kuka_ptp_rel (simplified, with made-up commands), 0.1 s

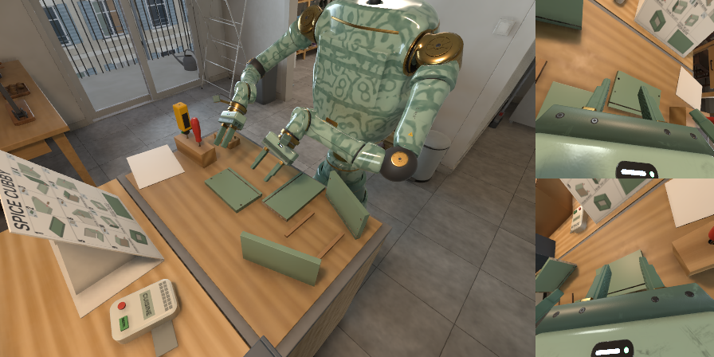R joints 38 44 -52 113 39 -64 -96, 543 -172 156, 73 28 -62, 6 -93 -35, 50. L joints 54 24 -75 110 39 -100 -52, 514 43 155, 73 -8 -68, 19 -93 32, 50. Torso joints 381. Base. Camera 856 558 704, -43 -59 -68, -81 59 -1

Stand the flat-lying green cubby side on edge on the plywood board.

R: PTP_REL {A1 -0.01, A2 0.10, A3 0.01, A4 -0.12, A5 0.06, A6 0.25, A7 -0.13}
L: PTP_REL {A1 0.04, A2 -0.18, A3 -0.02, A4 -0.19, A5 0.03, A6 -0.04, A7 -0.03}
SET_base({forward 0.6, left -0.9, turn_left -0.12})
